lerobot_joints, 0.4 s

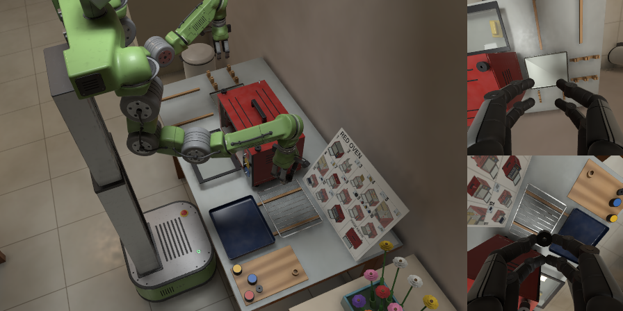R joints 23 -10 69 53 121 146 -111, 480 -365 259, 0 -1 -100, -87 -50 0, 19, tips 19 -18 146, 18 17 146, -18 7 142, -18 -6 142. L joints 14 -10 87 41 109 160 -5, 499 304 338, 0 0 -100, 17 99 0, 34, tips 19 25 146, 18 -25 147, -18 -25 146, -18 25 146. Torso joints 833. Base. Camera 30 -1133 1442, 21 60 -77, 93 -37 -5
{"right_j1.pos": 22.6, "right_j2.pos": -9.9, "right_j3.pos": 69.0, "right_j4.pos": 52.9, "right_j5.pos": 121.5, "right_j6.pos": 145.7, "right_j7.pos": -111.0, "right_grip.pos": 15, "right_thumb_x.pos": 18.8, "right_thumb_y.pos": -18.1, "right_thumb_z.pos": 146.5, "right_index_x.pos": 18.4, "right_index_y.pos": 16.7, "right_index_z.pos": 146.5, "right_middle_x.pos": -18.4, "right_middle_y.pos": 6.8, "right_middle_z.pos": 142.3, "right_ring_x.pos": -18.4, "right_ring_y.pos": -5.8, "right_ring_z.pos": 142.3, "left_j1.pos": 14.5, "left_j2.pos": -10.4, "left_j3.pos": 86.8, "left_j4.pos": 41.0, "left_j5.pos": 109.3, "left_j6.pos": 160.4, "left_j7.pos": -5.2, "left_grip.pos": 27, "left_thumb_x.pos": 18.7, "left_thumb_y.pos": 24.9, "left_thumb_z.pos": 146.4, "left_index_x.pos": 18.4, "left_index_y.pos": -25.1, "left_index_z.pos": 146.6, "left_middle_x.pos": -18.4, "left_middle_y.pos": -24.8, "left_middle_z.pos": 146.3, "left_ring_x.pos": -18.4, "left_ring_y.pos": 25.0, "left_ring_z.pos": 146.4, "t1.pos": 833.5, "forward.pos": 0.0, "left.pos": 0.0, "turn_left.pos": 0.0}

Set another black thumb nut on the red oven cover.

{"right_j1.pos": 7.9, "right_j2.pos": -6.5, "right_j3.pos": 76.5, "right_j4.pos": 43.8, "right_j5.pos": 117.8, "right_j6.pos": 150.7, "right_j7.pos": -121.8, "right_grip.pos": 3, "right_thumb_x.pos": 18.8, "right_thumb_y.pos": -7.0, "right_thumb_z.pos": 142.0, "right_index_x.pos": 18.4, "right_index_y.pos": -0.3, "right_index_z.pos": 140.2, "right_middle_x.pos": -18.4, "right_middle_y.pos": 2.8, "right_middle_z.pos": 140.2, "right_ring_x.pos": -18.4, "right_ring_y.pos": -1.3, "right_ring_z.pos": 140.4, "left_j1.pos": 14.5, "left_j2.pos": -10.4, "left_j3.pos": 86.9, "left_j4.pos": 41.0, "left_j5.pos": 109.3, "left_j6.pos": 160.5, "left_j7.pos": -5.3, "left_grip.pos": 27, "left_thumb_x.pos": 18.7, "left_thumb_y.pos": 25.5, "left_thumb_z.pos": 146.4, "left_index_x.pos": 18.4, "left_index_y.pos": -25.2, "left_index_z.pos": 146.6, "left_middle_x.pos": -18.4, "left_middle_y.pos": -25.9, "left_middle_z.pos": 146.2, "left_ring_x.pos": -18.4, "left_ring_y.pos": 25.7, "left_ring_z.pos": 146.3, "t1.pos": 833.5, "forward.pos": -0.1, "left.pos": -0.1, "turn_left.pos": 0.0}
